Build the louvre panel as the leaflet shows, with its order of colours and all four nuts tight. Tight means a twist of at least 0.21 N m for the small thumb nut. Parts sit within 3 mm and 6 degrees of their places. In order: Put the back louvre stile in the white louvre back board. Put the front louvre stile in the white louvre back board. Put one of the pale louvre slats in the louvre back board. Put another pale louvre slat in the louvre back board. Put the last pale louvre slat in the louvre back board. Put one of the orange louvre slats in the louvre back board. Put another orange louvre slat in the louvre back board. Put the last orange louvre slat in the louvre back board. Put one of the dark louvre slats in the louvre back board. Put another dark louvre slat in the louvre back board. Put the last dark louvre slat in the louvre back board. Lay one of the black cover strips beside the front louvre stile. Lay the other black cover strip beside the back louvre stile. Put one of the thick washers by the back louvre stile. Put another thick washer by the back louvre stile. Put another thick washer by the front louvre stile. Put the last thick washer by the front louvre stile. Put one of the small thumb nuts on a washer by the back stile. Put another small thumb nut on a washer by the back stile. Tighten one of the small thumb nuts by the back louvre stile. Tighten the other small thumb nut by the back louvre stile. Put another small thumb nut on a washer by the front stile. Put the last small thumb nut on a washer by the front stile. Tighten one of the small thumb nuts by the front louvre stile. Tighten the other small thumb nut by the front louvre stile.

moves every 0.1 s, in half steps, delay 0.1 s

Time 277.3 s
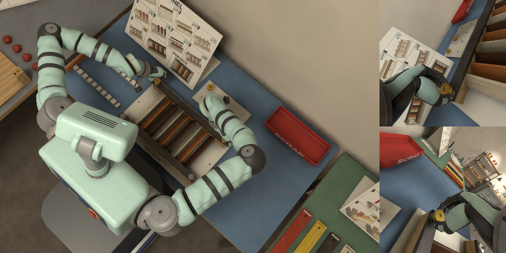C571 R552848354500600500552500414019t510523604i520555605m505554605e559768313 L484849416498600500405498470019t512476604i520444605m505445605e394784426

R501498496500586500500 L499498496500588498500
R501498496500586500500 L502498498500586498500e511516502
R501498496500588498500t504514497m500497499 L501498496500588498500
R501498496502596498500 L501498494498598500500t501487496
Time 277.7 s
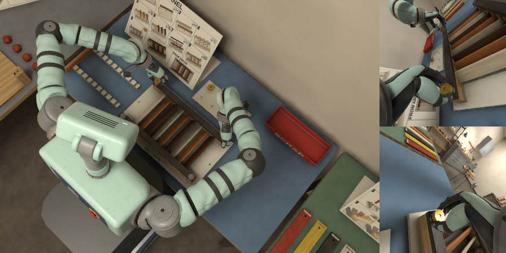C571 R552848355500600500487499401019t511523604i520555605m505553605e560776313 L484849416499600501407499536019t513476604i520444605m505445605e393781426

R501498494502604500500t504513497i498493498m500498499 L501498494498606500500t501488497i499508498m501504499
R503498493502606500500t504512497i498494498e524562440 L501498494498610498500
R501500494500604500500t503509498i499496499m500499500 L499498494500610500500t501491498i499506498m500503499
R501500494500596500500t501503500i500498500 L499498494500600500500t501497499i500502499m499501499
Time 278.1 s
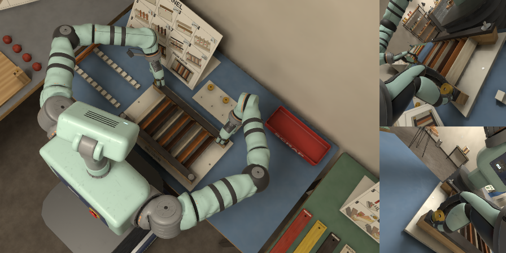C571 R552848355500600500420500440019t511522604i519555605m505554605e565787303 L484849416500600500461500592020t512477604i520444605m505445605e405789427

R501498494502582500500t501500500i501500500m500501500 L499498494500582500500t501500500i500499500m499500500
R499500494502548500500t501499500i501501500m500501500 L499500496502548502500t500501500i500498500m500498500
R499502496502510500500t502499500i500503500m500502500 L500500498502512502500i500497500m500497500
R500500498502468500500t502499500i500504500m500502500 L498500500500468500500t500501499i500497500m500496500
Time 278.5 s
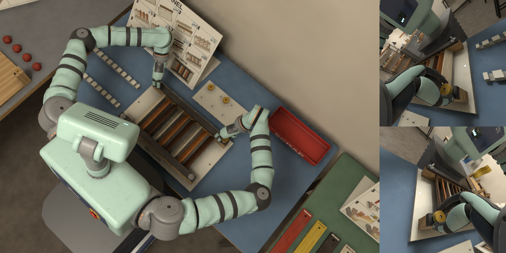C571 R552849354500600499401500484023t510520605i520556605m505555605e567796290 L485849416500600500509500600023t513480605i520443605m505444605e419791426

R498498500502432500500t502498500m500503500 L498500500500432500500t500502499i500497500
R496498501502408500500i500501500m500503500 L496498501500410500500e428492507
R498496498500396498500 L496496501500396498500t500501500
R500494498500392498500i500501500m500502500 L498496498500392498500
